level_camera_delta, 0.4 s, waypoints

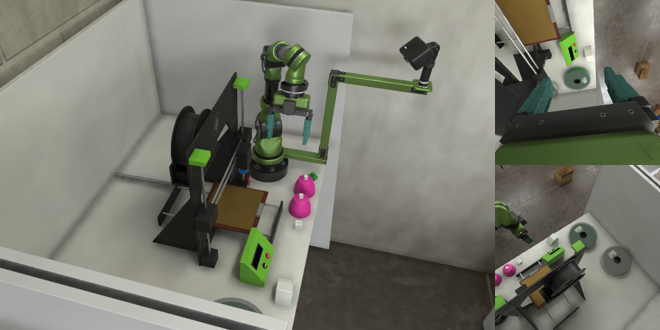R 113 712 948, -7 96 -26, 96 0 -26, 90. Camera 1930, 0 65 76, 100 0 0

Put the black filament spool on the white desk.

R387408499455500513497
